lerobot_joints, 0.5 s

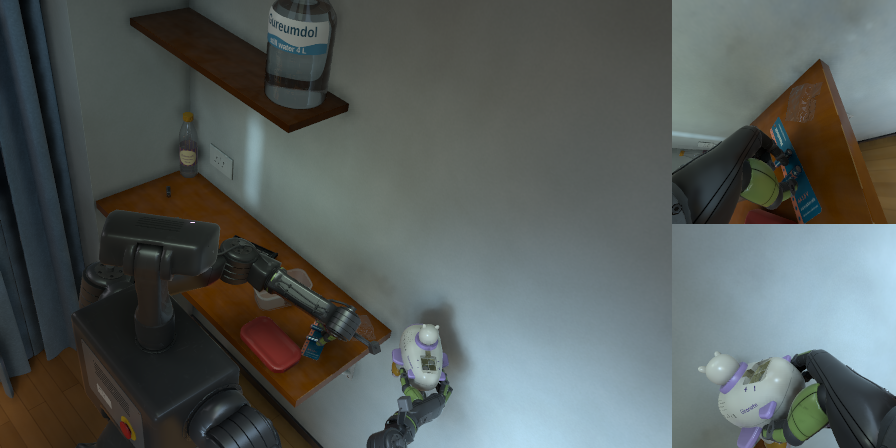R joints 4 53 -17 116 -6 -24 145, 543 -261 148, 67 73 -12, 74 -68 -3, 73, tips 16 3 125, 21 92 126, 4 90 125, -12 85 121, -28 104 102. L joints 77 0 -95 71 46 -107 90, 517 27 28, -19 34 -92, -89 -46 1, 11, tips 15 -29 125, 15 -65 126, 7 -44 74, -10 -40 66, -22 -39 60. Torso joints 399. Base. Camera -328 -639 1271, 61 49 -62, 71 -69 14
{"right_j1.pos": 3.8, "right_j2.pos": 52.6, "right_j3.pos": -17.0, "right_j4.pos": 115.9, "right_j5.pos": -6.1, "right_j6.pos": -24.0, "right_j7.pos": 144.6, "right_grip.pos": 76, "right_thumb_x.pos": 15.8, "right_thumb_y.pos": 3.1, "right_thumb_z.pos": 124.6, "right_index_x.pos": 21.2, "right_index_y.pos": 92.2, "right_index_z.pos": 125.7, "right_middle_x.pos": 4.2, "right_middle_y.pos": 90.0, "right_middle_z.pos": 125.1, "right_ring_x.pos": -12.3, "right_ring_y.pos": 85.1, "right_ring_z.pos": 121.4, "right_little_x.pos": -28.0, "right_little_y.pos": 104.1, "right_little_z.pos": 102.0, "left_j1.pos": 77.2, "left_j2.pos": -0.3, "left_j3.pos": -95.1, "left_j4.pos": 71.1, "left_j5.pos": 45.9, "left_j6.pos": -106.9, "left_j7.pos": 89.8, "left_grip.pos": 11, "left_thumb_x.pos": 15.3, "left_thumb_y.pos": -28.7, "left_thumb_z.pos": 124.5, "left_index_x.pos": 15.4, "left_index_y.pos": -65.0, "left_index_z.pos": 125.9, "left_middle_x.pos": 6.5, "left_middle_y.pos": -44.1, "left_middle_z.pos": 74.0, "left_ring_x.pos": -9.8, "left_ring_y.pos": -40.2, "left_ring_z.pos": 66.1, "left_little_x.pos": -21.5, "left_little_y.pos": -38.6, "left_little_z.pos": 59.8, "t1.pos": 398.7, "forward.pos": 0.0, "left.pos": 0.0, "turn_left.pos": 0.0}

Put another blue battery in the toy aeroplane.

{"right_j1.pos": 3.9, "right_j2.pos": 52.5, "right_j3.pos": -17.0, "right_j4.pos": 115.8, "right_j5.pos": -6.1, "right_j6.pos": -23.9, "right_j7.pos": 144.6, "right_grip.pos": 61, "right_thumb_x.pos": 21.5, "right_thumb_y.pos": 57.1, "right_thumb_z.pos": 110.6, "right_index_x.pos": 19.8, "right_index_y.pos": 55.1, "right_index_z.pos": 120.7, "right_middle_x.pos": 4.5, "right_middle_y.pos": 70.0, "right_middle_z.pos": 122.4, "right_ring_x.pos": -12.3, "right_ring_y.pos": 85.0, "right_ring_z.pos": 121.4, "right_little_x.pos": -28.1, "right_little_y.pos": 104.8, "right_little_z.pos": 101.3, "left_j1.pos": 75.6, "left_j2.pos": -0.7, "left_j3.pos": -95.9, "left_j4.pos": 69.7, "left_j5.pos": 44.7, "left_j6.pos": -105.4, "left_j7.pos": 90.1, "left_grip.pos": 12, "left_thumb_x.pos": 15.3, "left_thumb_y.pos": -28.9, "left_thumb_z.pos": 124.5, "left_index_x.pos": 15.3, "left_index_y.pos": -65.3, "left_index_z.pos": 125.9, "left_middle_x.pos": 6.5, "left_middle_y.pos": -44.0, "left_middle_z.pos": 74.1, "left_ring_x.pos": -9.9, "left_ring_y.pos": -40.5, "left_ring_z.pos": 66.4, "left_little_x.pos": -21.3, "left_little_y.pos": -38.6, "left_little_z.pos": 59.8, "t1.pos": 398.7, "forward.pos": 0.0, "left.pos": 0.0, "turn_left.pos": 0.0}
